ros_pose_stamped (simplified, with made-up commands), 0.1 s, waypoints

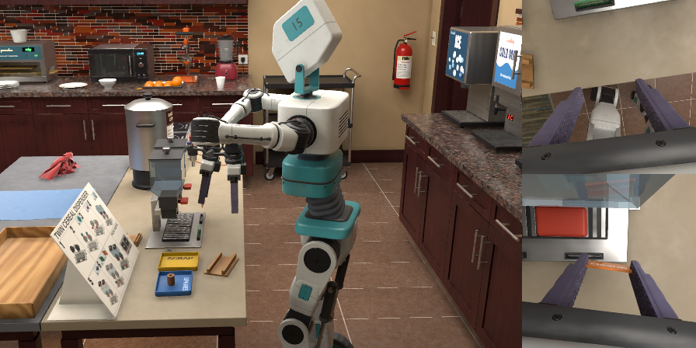R 475 37 888, 19 4 -98, 23 -97 1, 63. L 289 169 928, 0 -1 -100, 35 -94 1, 80. Base. Camera -427 1995 1713, 30 -90 -32, -95 -32 0
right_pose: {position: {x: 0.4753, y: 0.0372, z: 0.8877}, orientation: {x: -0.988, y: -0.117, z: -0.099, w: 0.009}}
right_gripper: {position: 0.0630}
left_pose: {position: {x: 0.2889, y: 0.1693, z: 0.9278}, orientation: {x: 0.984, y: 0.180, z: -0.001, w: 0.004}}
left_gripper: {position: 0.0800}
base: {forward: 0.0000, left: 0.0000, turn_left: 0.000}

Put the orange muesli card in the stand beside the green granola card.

right_pose: {position: {x: 0.4672, y: 0.0829, z: 0.8681}, orientation: {x: -0.979, y: -0.174, z: -0.102, w: 0.019}}
right_gripper: {position: 0.0569}
left_pose: {position: {x: 0.2894, y: 0.1691, z: 0.9279}, orientation: {x: 0.984, y: 0.179, z: 0.000, w: 0.004}}
